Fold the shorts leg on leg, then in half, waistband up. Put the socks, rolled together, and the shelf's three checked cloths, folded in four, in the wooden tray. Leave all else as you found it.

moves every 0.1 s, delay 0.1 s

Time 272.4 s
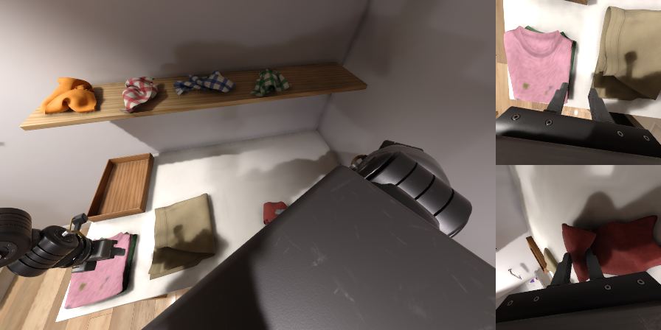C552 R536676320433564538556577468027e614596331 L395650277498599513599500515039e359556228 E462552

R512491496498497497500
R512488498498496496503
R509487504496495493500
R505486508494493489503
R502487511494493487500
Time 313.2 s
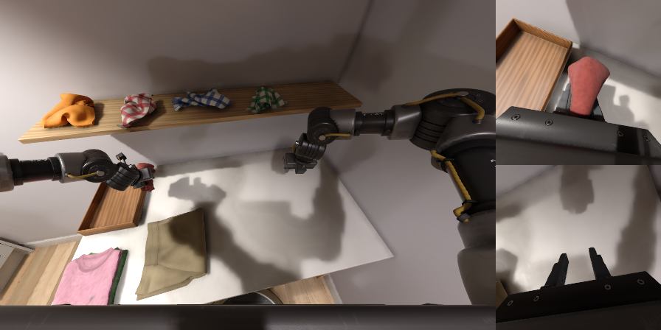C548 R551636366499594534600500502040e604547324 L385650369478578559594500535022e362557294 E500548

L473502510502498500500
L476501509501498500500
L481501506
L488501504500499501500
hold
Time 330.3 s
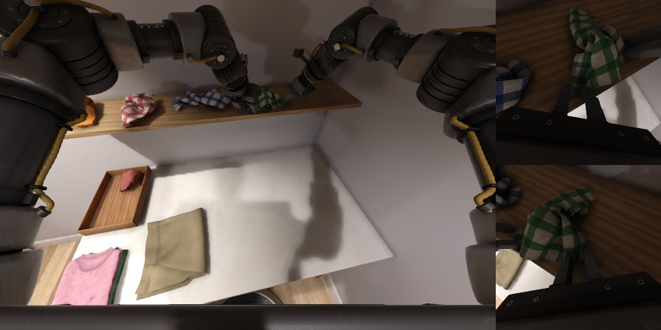C548 R538580408455581537563500578018e593525324 L505580394528582551587500451026e436516325 E500548

R500504501499500499497
hold
R500504501500500499497
hold
R500504502500500500497
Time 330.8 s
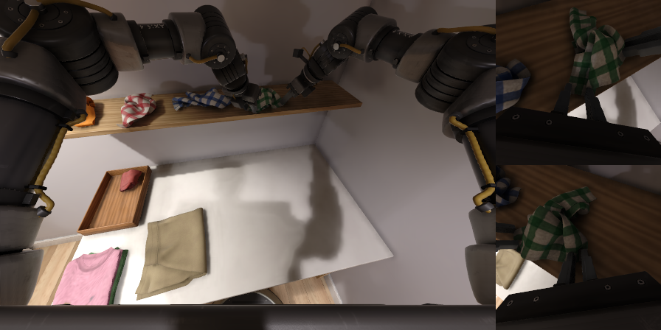C548 R538580408455582536563499578013e592525324 L505580394528582551587500451026e436516325 E500548

hold
R500504501499500500497
hold
R500504501500500499497
R500505501
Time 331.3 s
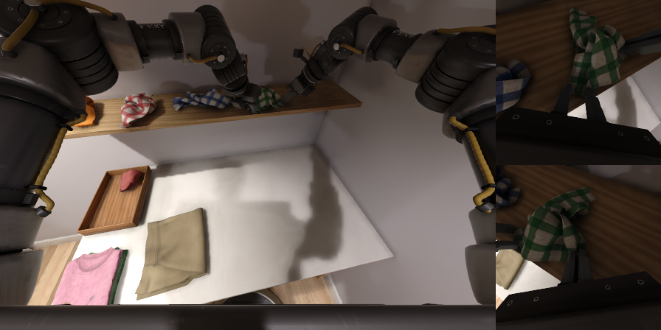C548 R538580408455582536563500578004e592525324 L505580394528582551587500451026e436516325 E500548

hold
R500504501499500500500
hold
R500505501499500500508
hold
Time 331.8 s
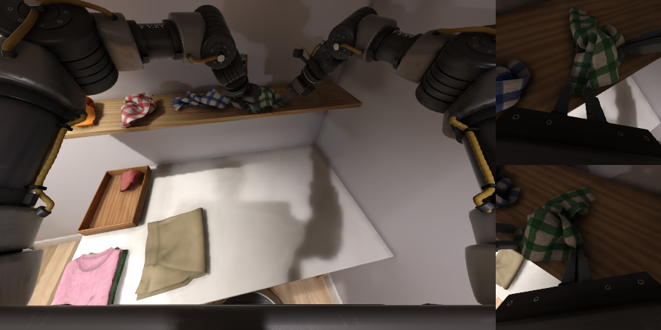C548 R538580408455581537563500578002e592525324 L505580394528582551587500451026e436516325 E500548

hold
hold
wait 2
L500502501499500498500
L500502501497500495500
L500501501495500492500
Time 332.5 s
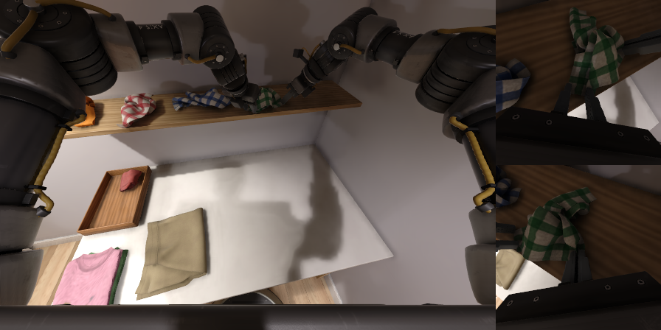C548 R538580408455581537563500578003e592525324 L505580394530581550587498451026e435517325 E500548

L500502502494500491500
L500502502494500491500
L501503502494500491500
L501503502496501493500
L500503501498501496500
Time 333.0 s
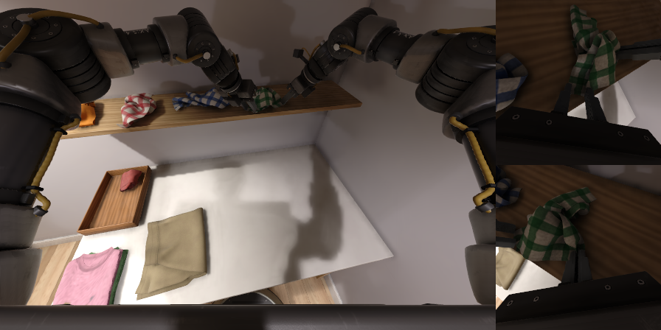C548 R538580409455581537563500578003e593525324 L505579395543580542585479452026e428521326 E500548

hold
hold
R502500501500503500505
R505499500499506499500
R508497500499509499500
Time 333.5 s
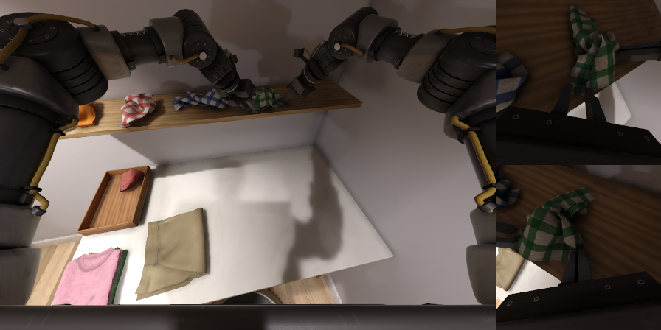C548 R538580408456581538565500576003e593525324 L505579394544579542585478452026e427522326 E500548

R509494499499511500500
R509494498500512500500 L500503500
R509496498500511500500
R510498498499511500505
R510499497499512500500 L500503500499500500500
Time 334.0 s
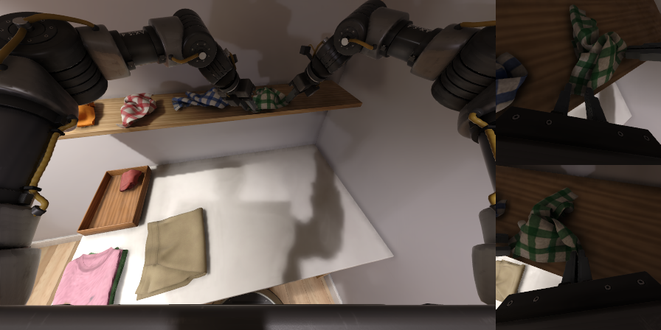C548 R544577407466582545580500560002e598523321 L505579394544579542585478452026e426522326 E500548

R510501496500512500500
R510501495500512500500
R511500495500512500500
R509500495500511500500
R507500496500509500500
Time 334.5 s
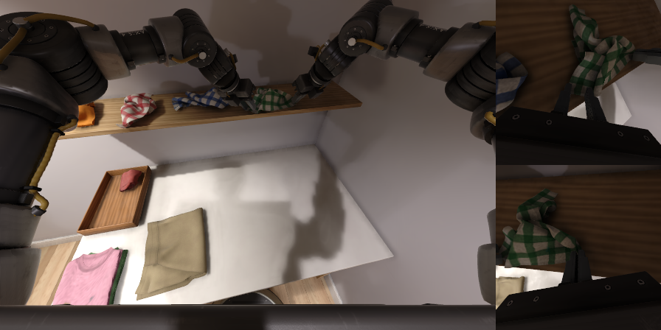C548 R549577404476582552590500543002e602522320 L505579394544579542585478452026e426522326 E500548

R505500497500506500500
R503500499
R501501500
hold
hold
L500502500
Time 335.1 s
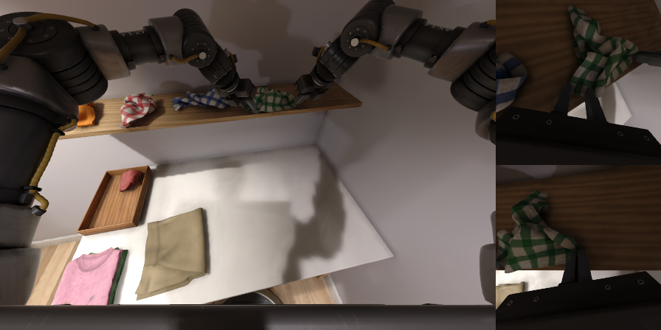C548 R551577403479582553593500536002e603522319 L505579394544579542585478452026e426522326 E500548

hold
R500501501 L500503500
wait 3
L500503500500500502500
L500504500502500506500
R500500500500501500500 L501505500504500508500
L500505500504500509500
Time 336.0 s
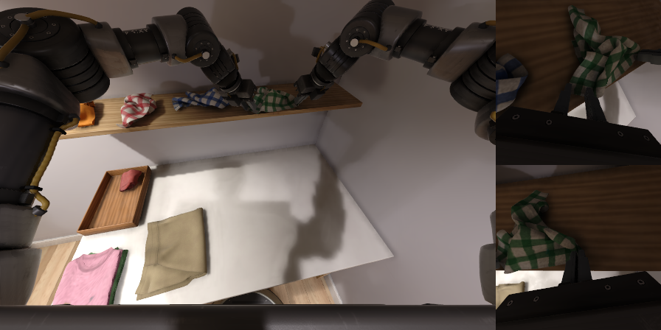C548 R551577403480582553593500536002e603522319 L505579394539581545586485452026e429520326 E500548

L500505500504499509500
L500505500504499509500
L500505500503500507500
hold
L499503500500500501497
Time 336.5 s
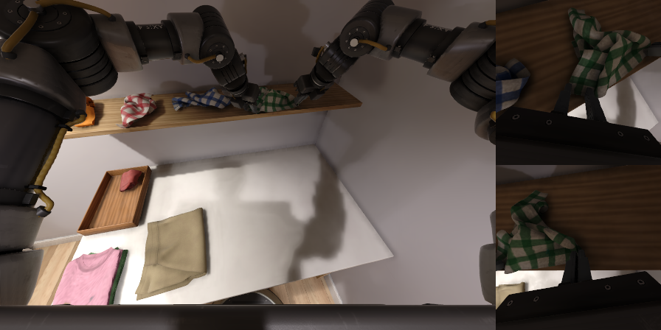C548 R550577403480582553594500535002e603522319 L505580394528581551587499452026e435517325 E500548

L499504500500500501508
L500504501
L500504500499500500497
R500501501
hold
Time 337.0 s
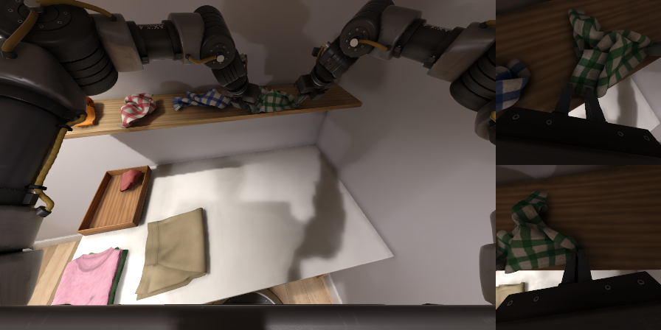C548 R551577403480582553594500535002e603522319 L505580394528581551588500452024e435517325 E500548

L500504501499500501497
hold
L500504500499500500497
hold
L500504501500500500497
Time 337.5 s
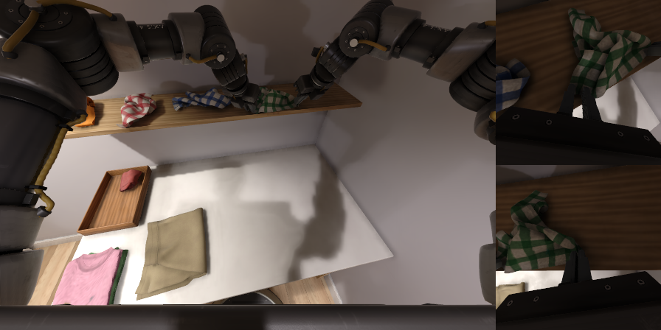C548 R550578403480582553594500535002e603522319 L505580394528581551588500452015e435517325 E500548

hold
L500504501499500501497
hold
L500504500499500500497
hold
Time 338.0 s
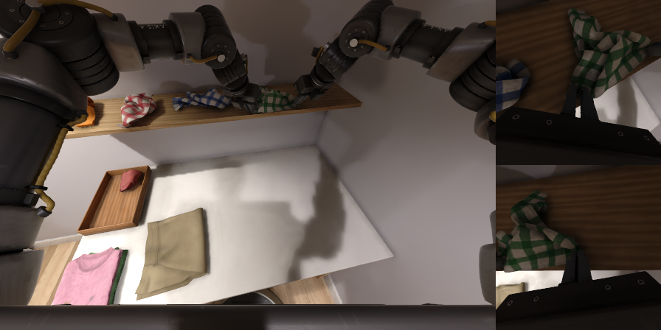C548 R550578403480582553594500535002e603522319 L506580394528582551588500452003e436517325 E500548

L499504501500500500497
hold
hold
L500504501499500501500
hold
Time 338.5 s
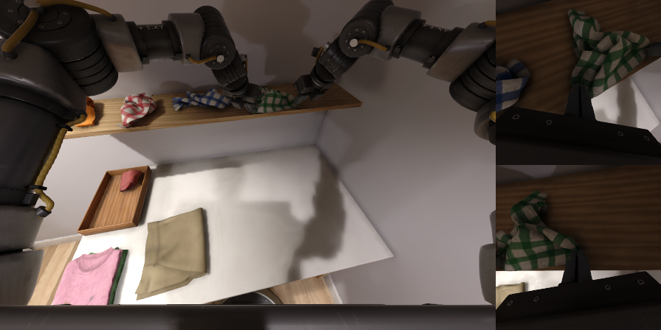C548 R550578403480582553594500535002e603522319 L506580394528581551588500452002e435517325 E500548

L500504501499500500508
hold
hold
hold
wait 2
R499495497 L498498497499497501505
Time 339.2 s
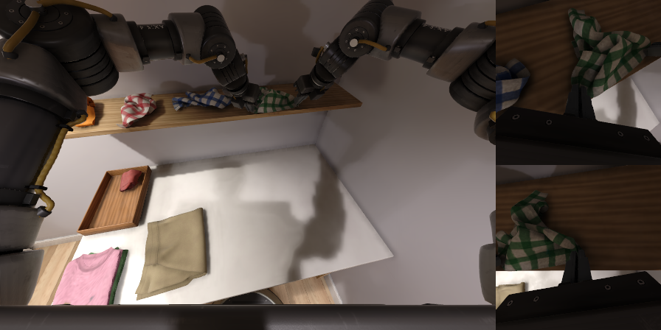C548 R550577403480582553594500535002e603522319 L506580394528581551588500452002e435517325 E500548

R499488491 L496491492499494501500
R498482485500501500500 L495481487500490500500
R496479480 L493475482500487500500
R495479477500502500500 L491475479500486501500
R494484477 L490480479500487501500
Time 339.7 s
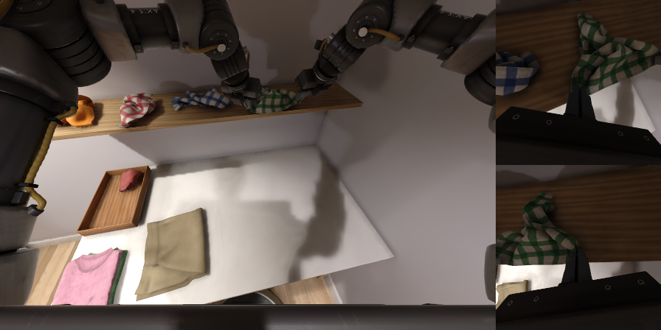C548 R549571397480582554594500534002e605518316 L503573389521582553593500464002e436511322 E500548

R492490478499502500500 L489487480499488501500
R491495479 L488492480499489501500e500482489
R489496477499502499500 L486495477499491500500e498476485
R486496474499502499500e495484494 L484495474499493500500e494474483
R484496473498502500500e493479493 L483495472498494500500e493477484
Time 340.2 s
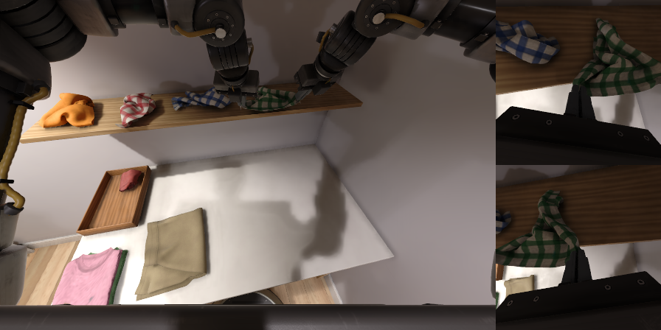C548 R544565384483583554595500530002e606511312 L496566376508582556599500486002e434498314 E500548

R483497472498502500500e491478492 L482496472498493500500e493477483
R485498474498502499500e491479492 L481498473498493500500e493481485
R487499476499502499500e491484494 L482499475498493501500e493482485
R488501477499502500500e492489496 L485500476498494501500e496483484
R490503478498502500500e492488495 L487501477499495500500e496487487
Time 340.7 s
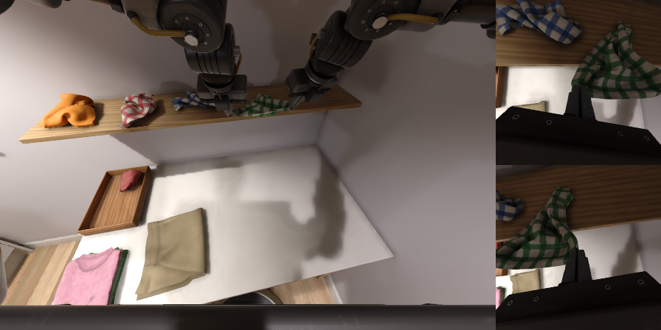C548 R537564372486584553596499527002e602502310 L488565363502584555600500497002e431489308 E500548

R491508478e492487494 L488505477498495500500
R491513477498500500500e493493498 L488510477498496500500
R491519478497500500500e494501503 L489517478498497500500
R492523481e492504506 L490522479498497500500
R494526483498501499500e491506508 L491526481497497500500
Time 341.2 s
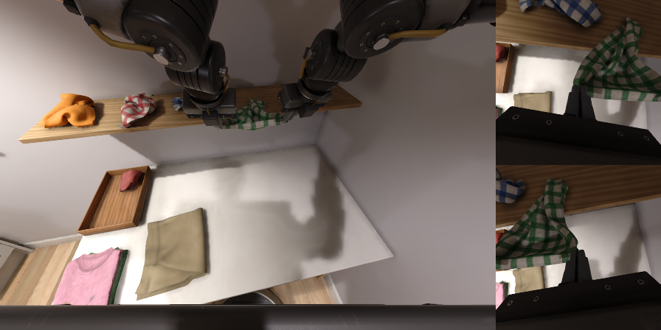C548 R532569360487585551597500525002e599498309 L481569351497585553600500505002e428486304 E500548

R495526483498501499500e491508509 L492527482497497500500
R495526485498500500500e492509509 L494527484
R496525487497500499500e492509509 L495525486498498500500
R496525488497500499500 L496526487497498500500
R497526490497500499500 L496527489496499500500
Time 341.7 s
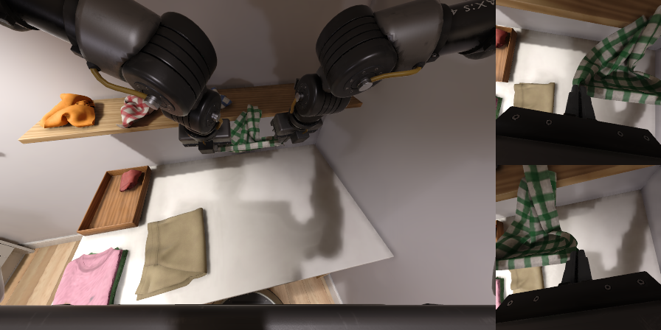C548 R529584351489588547597500524002e593504314 L477584341495587549599500510002e430492309 E500548

R498527492497500500500 L497529491496499500500
R498528492497500500500 L498528492497499500500
R499522494497500499500 L499523494498499500500
R500515497 L499516496498500500500
R500507498 L499508498499500500500
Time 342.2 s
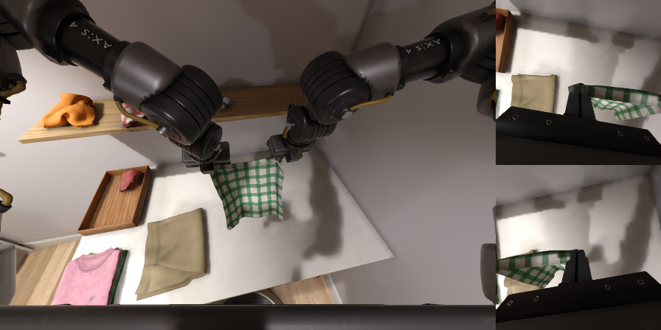C548 R528598346490590542597500525002e590511319 L476598336494590544599501512002e432500315 E500548

R500502499
L500500499
hold
hold
hold
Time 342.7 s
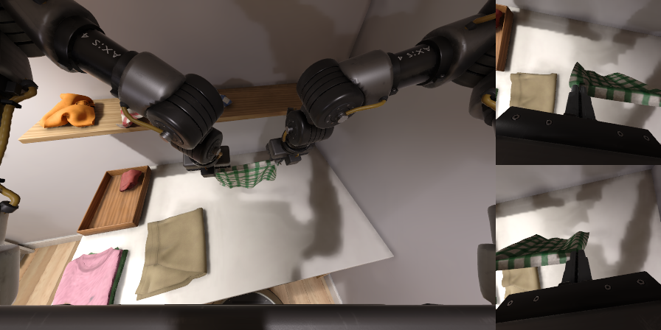C548 R528599346490590542597500525002e590512319 L476600336494590543599501512002e433500316 E500548

hold
R500499499
hold
hold
hold
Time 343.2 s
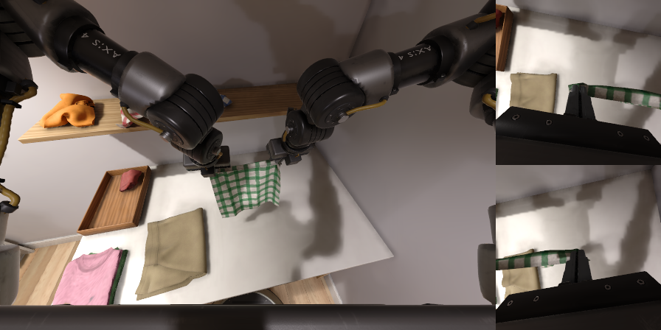C548 R528599346490590542597500524002e590511319 L476600336494590543599501512002e433500316 E500548

hold
hold
hold
hold
hold
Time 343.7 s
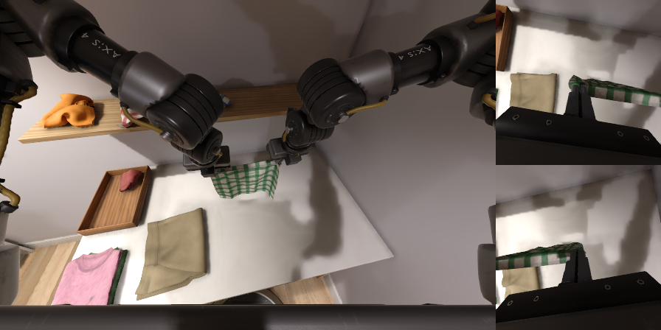C548 R528599346490590542597500525002e590511319 L476600336494590543599501512002e433500316 E500548

hold
hold
hold
hold
hold
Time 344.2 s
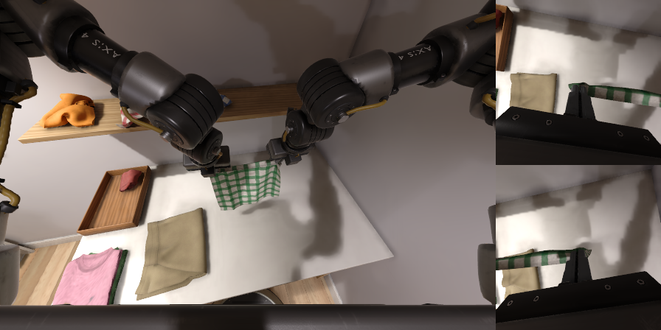C548 R528599346490590542597500525002e590511319 L476600336494590543599501512002e433500316 E500548

hold
hold
hold
hold
hold
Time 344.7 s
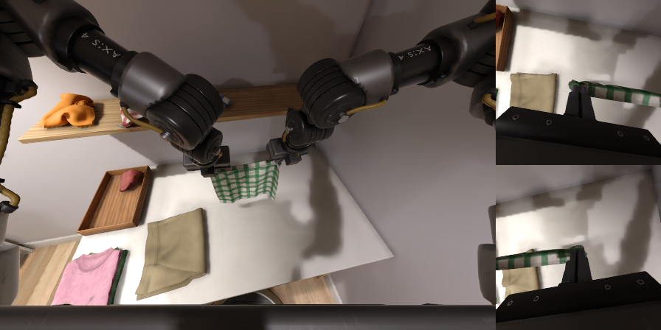C548 R528599346490590542597500525002e590511319 L476600336494590543599501512002e433500316 E500548

hold
hold
hold
hold
hold
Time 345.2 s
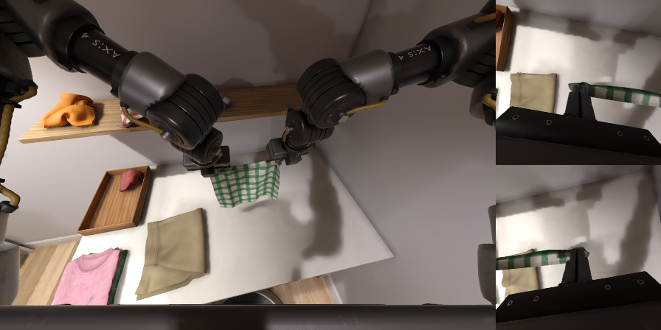C548 R528599346490590542597500525002e590511319 L476600336494590543599501512002e433500316 E500548

hold
hold
hold
hold
hold
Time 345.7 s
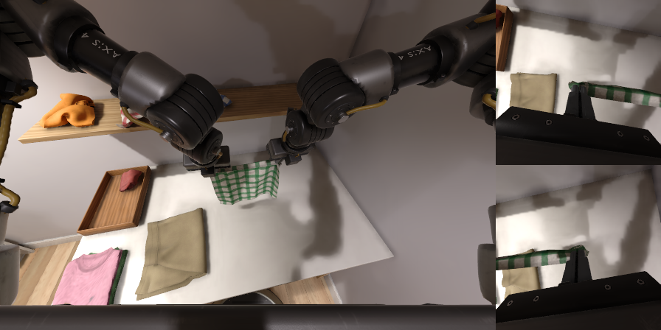C548 R528599346490590542597500525002e590511319 L476600336494590543599501512002e433500316 E500548

hold
hold
hold
hold
hold
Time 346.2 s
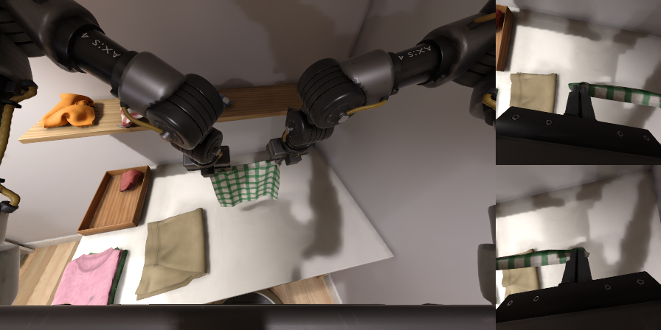C548 R528599346490590542597500525002e590511319 L476600336494590543599501512002e433500316 E500548

hold
hold
hold
hold
hold
